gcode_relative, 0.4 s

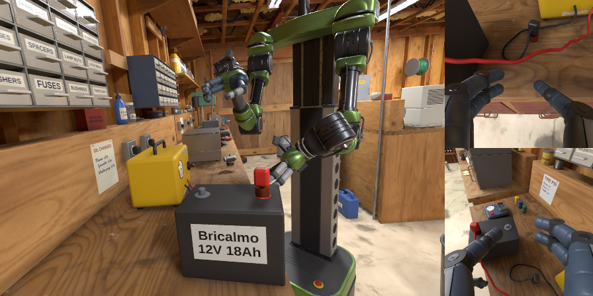R 715 72 1224, 88 27 -40, 34 -93 12, 42, tips 0 -30 145, 12 29 146, -12 29 147. L 640 151 963, 62 -50 -61, -72 -67 -18, 40, tips 0 29 145, 12 -28 147, -12 -28 147. Camera 1124 485 1194, -69 -70 -19, -70 71 -7

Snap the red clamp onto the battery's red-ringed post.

T1 G91 G1 X-12.8 Y-35.8 Z18.2 A1.5 B-2.8 C-2.0 S41.7
T2 G91 G1 X29.8 Y-52.9 Z18.4 A-6.2 B2.0 C-1.2 S40.4
